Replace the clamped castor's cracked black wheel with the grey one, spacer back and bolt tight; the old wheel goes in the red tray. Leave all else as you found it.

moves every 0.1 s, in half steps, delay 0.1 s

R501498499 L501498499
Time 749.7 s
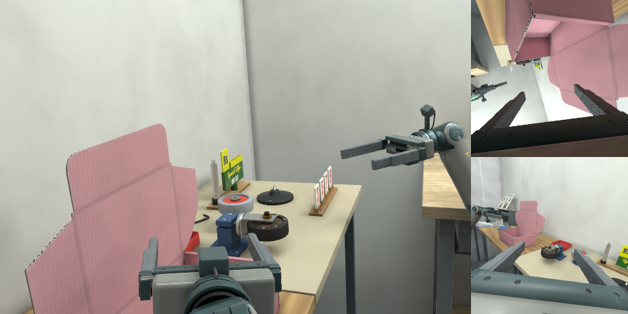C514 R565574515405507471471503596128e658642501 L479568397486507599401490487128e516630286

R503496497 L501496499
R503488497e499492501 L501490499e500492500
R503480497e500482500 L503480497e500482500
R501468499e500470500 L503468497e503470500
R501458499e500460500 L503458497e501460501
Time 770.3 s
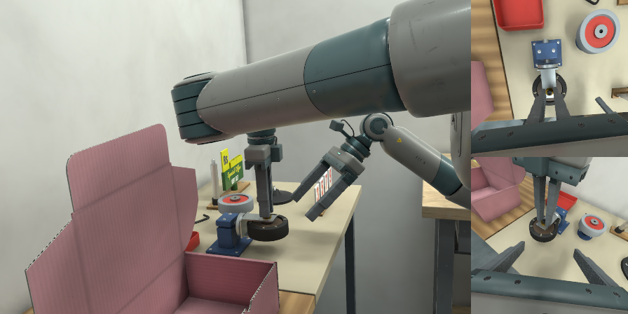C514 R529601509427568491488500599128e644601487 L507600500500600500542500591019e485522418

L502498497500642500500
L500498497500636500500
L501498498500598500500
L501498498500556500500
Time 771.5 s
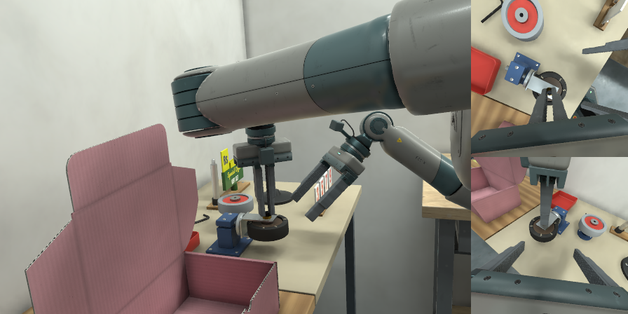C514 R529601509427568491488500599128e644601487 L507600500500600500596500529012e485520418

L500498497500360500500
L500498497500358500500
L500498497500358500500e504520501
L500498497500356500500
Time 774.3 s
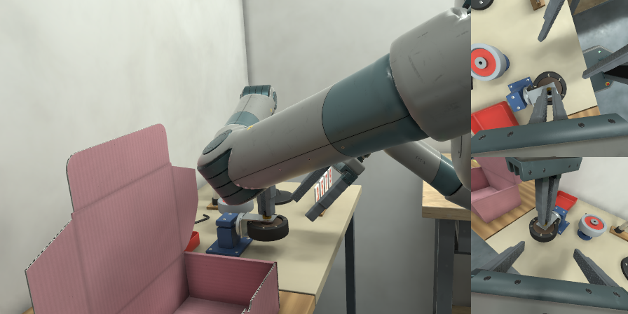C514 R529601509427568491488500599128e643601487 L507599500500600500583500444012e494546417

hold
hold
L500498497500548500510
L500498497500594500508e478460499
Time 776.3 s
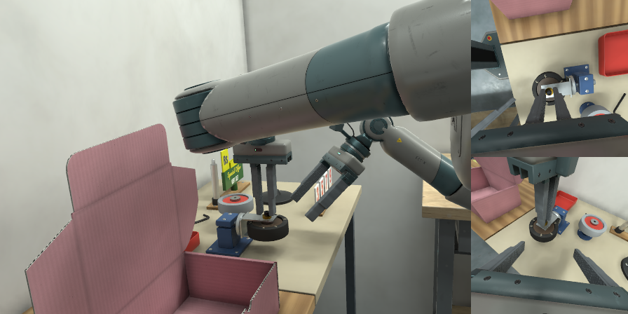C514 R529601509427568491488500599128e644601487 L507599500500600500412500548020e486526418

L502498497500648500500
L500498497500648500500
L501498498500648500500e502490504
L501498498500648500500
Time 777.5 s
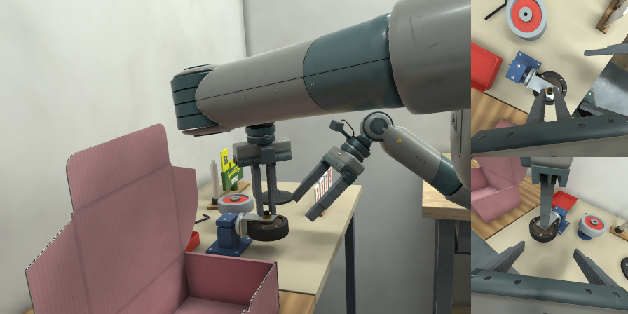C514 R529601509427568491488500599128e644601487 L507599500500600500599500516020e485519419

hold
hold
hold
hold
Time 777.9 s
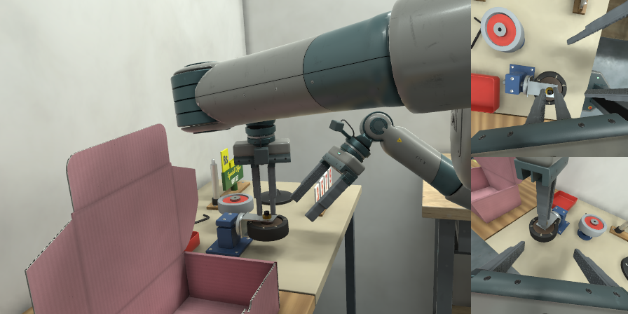C514 R529601509427568491488500599128e644601487 L507599500500600500599500489020e485519419

L500498497500454500480
L500498497500408500500
L500498497500370500500e503518500
L500498497500356500500
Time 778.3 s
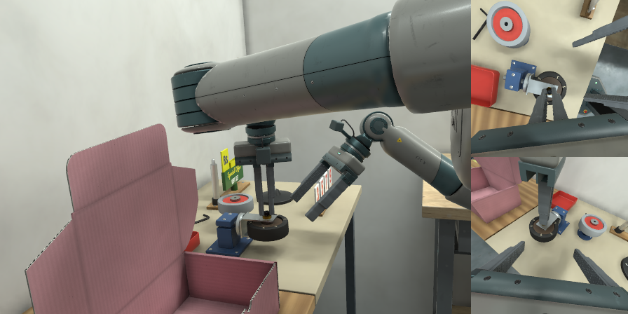C514 R529601509427568491488500599128e644601487 L507599500500600500600500508012e485519419

L500498497500352500500
L500498497500352500500
L500498497500352500500
L500498497500352500500
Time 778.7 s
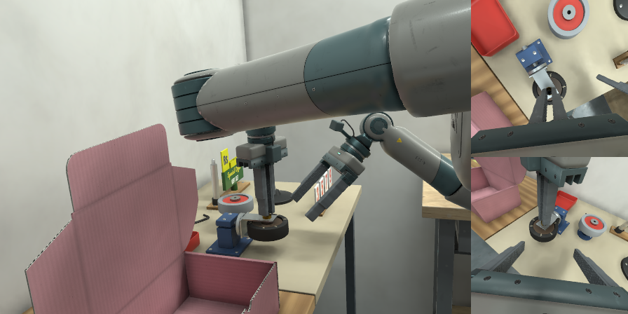C514 R529601509427568491488500599128e644601487 L507599500500600500563500578012e485522418

L500498497500352500500
L500498497500352500500e504520498
L500498497499350502500
L500498497499350502500
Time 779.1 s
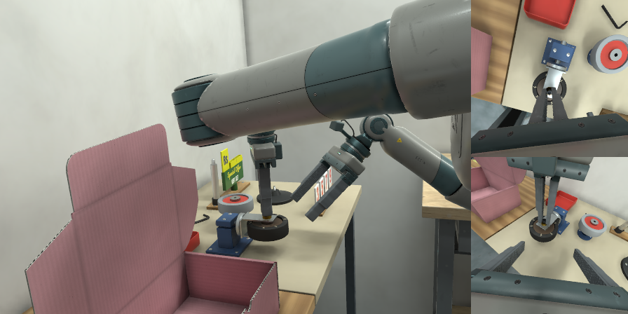C514 R529601509427568491488500599128e643601487 L507599500501600500485500599012e485524418

L500498497499350502500
L500498497502352501500e506524499
L500498497502352501500
L500498497502352501500
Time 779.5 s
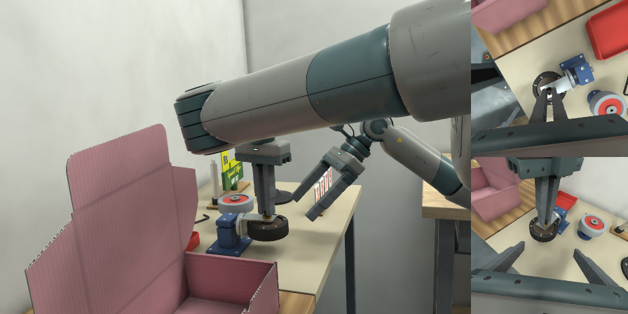C514 R529601509427568491488500599128e644601487 L507599500500600500417501555012e486527418

L500498497500352500500
L500498497500352500500
L500498497500352500500e512530501
L500498497500352500500
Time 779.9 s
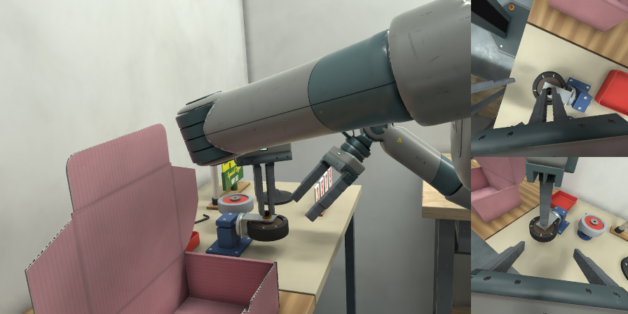C514 R529601509427568491488500599128e644601487 L507599500500600500403500476012e487531417

L500498497500350500500
L500498497499350502500
L500498497499352502500
L500498497499352502500
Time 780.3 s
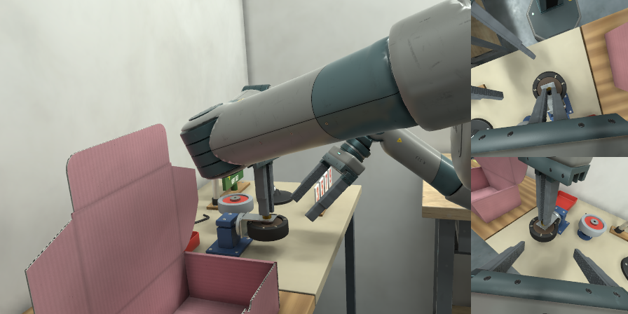C514 R529601509427568491488500599128e644601487 L507599500501600500453500412012e488536417

L500498497499352502500e520536500
L500498497500352500500
L500498497500352500500
L500498497500358500500
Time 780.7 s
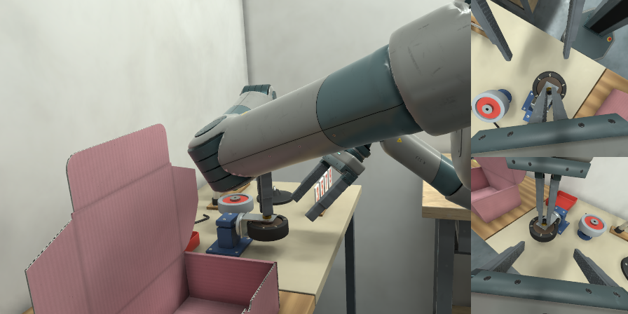C514 R529601509427568491488500599128e644601487 L507599500500600500533500406012e491541417

L500498497499398502500
L500498497499442502500
hold
hold
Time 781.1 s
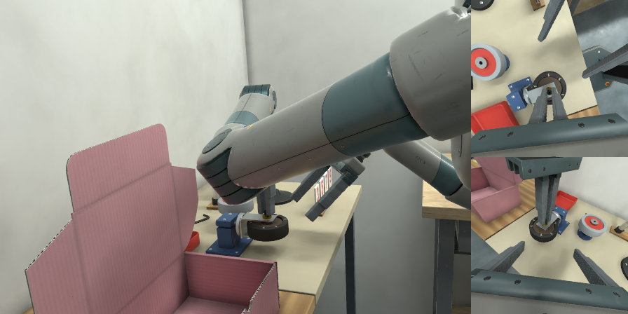C514 R529601509427568491488500599128e644601487 L507599500500600500583500444012e494545417

hold
hold
L500498497502546501510
L501498498502594501508e477460500
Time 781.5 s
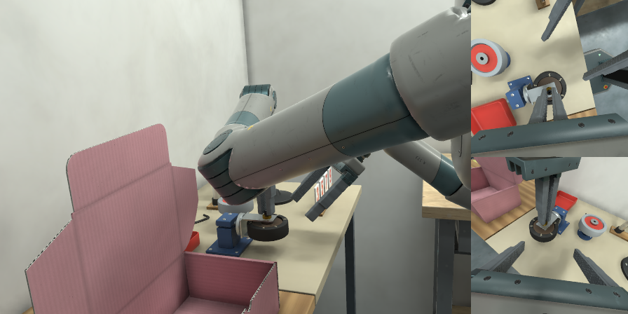C514 R529601509427568491488500599128e644601487 L507599500500600500584500447012e494546417

L501498498500632500500
L502496497500644500500
L502498497500648500500
L502498497501648498500
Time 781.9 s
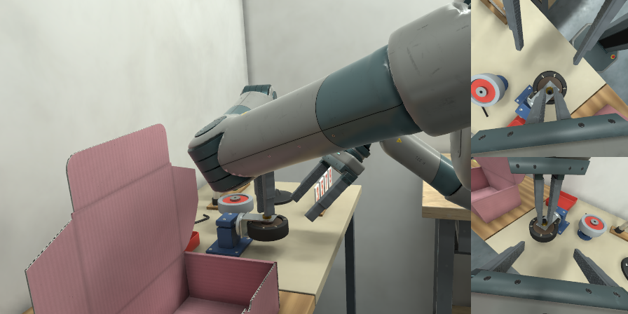C514 R528601509427568491488500599128e644601487 L507599500500600500540500408020e490539417

L502498497501648498500
L500496497501648498500
L502498497500648500500
L501498496500648500500
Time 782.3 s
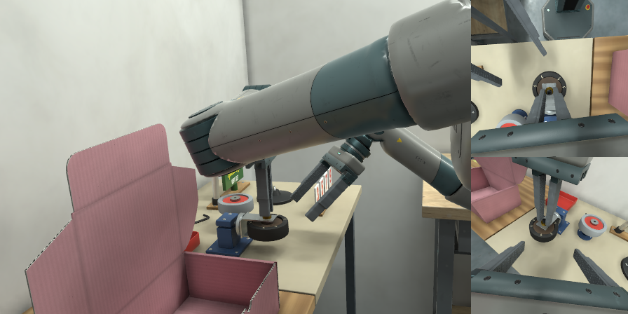C514 R529601509427568491488500599128e644601487 L507599500500600500459500409020e488534417

L502498497500648500500
L501496498500648500500
L501498498500648500500
L500496497501648498500
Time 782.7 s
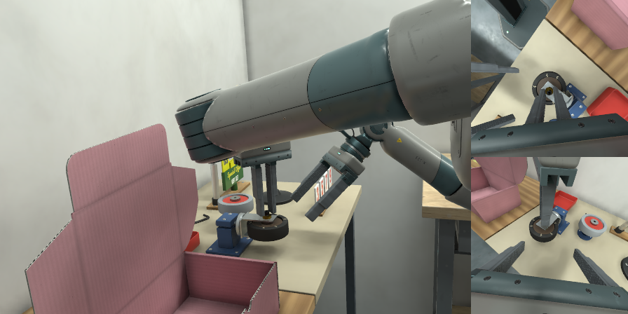C514 R529601509427568491488500599128e644601487 L507599500500600500409500459020e486529418

L501498496501646498500
L501498496500644500500e500498500
L502498497500644500500
L502498497500646500500
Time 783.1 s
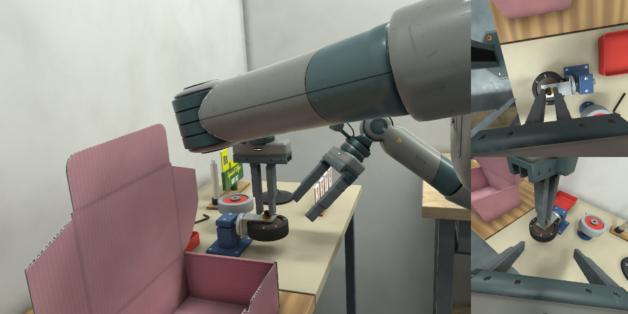C514 R529601509427568491488500599128e644601487 L507599500500600500412500548020e485525418

L501496498500648500500
L501496498500648500500
L500498497500648500500
L501498496500648500500
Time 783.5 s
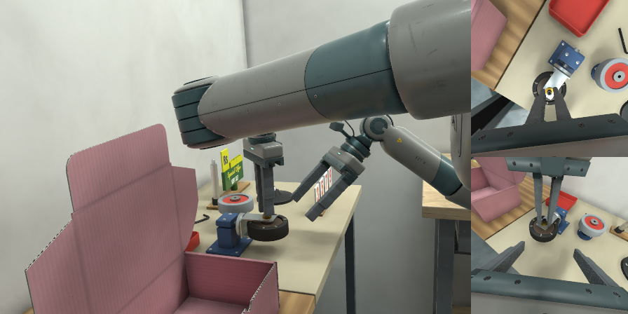C514 R529601509427568491488500599128e644601487 L507599500500600500476500597020e485524418

L501498496500648500500
L502498497500650500500e502492504
L502498497500650500500
L501498498500648500500
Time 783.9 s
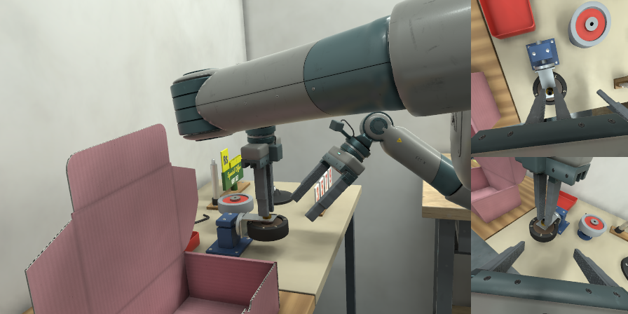C514 R529601509427568491488500599128e644601487 L507599500500600500555500583020e485521418

L501496498500648500500
L500496497500644500500
L501498496500608500500
hold
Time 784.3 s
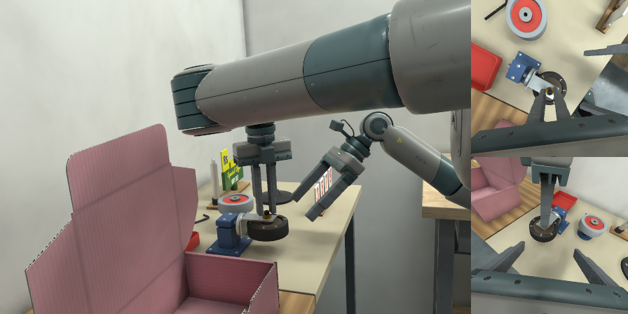C514 R529601509427568491488500599128e644601487 L507599500500600500599500515020e485519419

hold
L501498498
hold
hold
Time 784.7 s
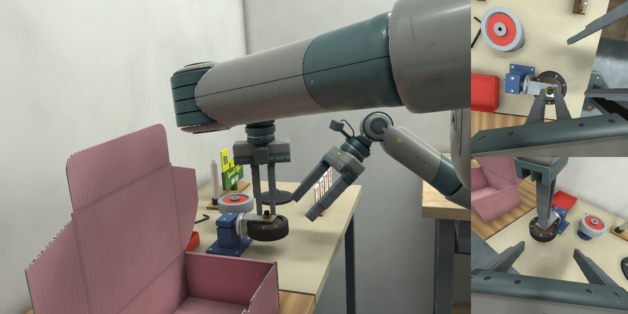C514 R529601509427568491488500599128e644601487 L507599500500600500599500489020e485519419

L501496498500454500480
L502496497500408500500
L500496497500370500500
L500496497500358500500e503518500
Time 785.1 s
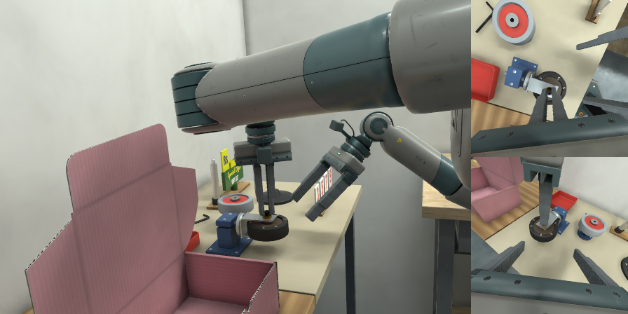C514 R529601509427568491488500599128e644601487 L507599500500600500598500517012e485519419

L500496497500354500500
L500496497500352500500
L500496497500352500500
L500496497499350502500
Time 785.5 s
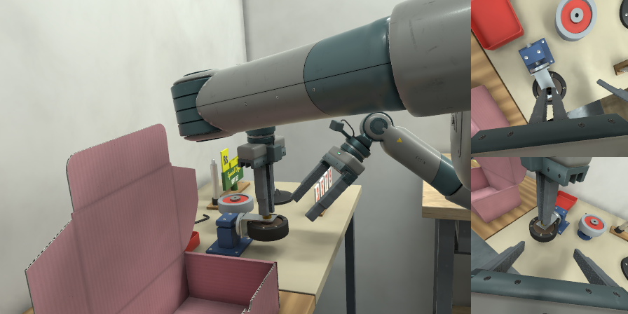C514 R529601509427568491488500599128e644601487 L507599500501600500555500584012e485521418

L500496497499350502500
L500496497499352502500
L500496497502352501500
L500496497502352501500e504524498
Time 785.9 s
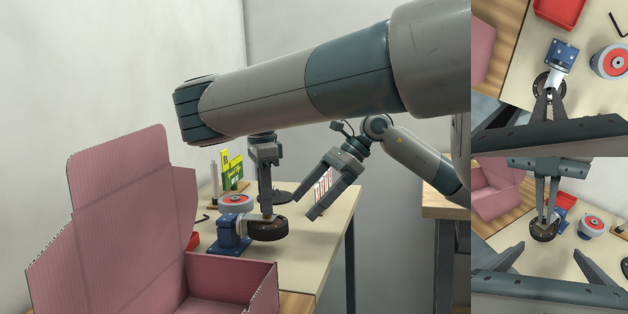C514 R529601509427568491488500599128e644601487 L507599500500600500475501597012e485523418

L500496497502352501500
L500496497500352500500
L500496497500352500500
L500498497500350500500
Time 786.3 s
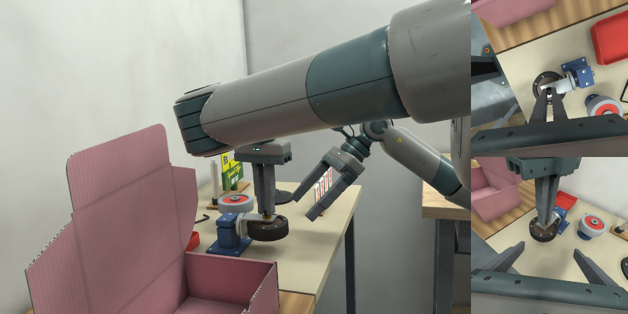C514 R529601509427568491488500599128e643601487 L507599500500600500412500547012e486527418

L500498497500350500500
L500498497500350500500
L500498497500352500500e512528501
L500498497499352502500
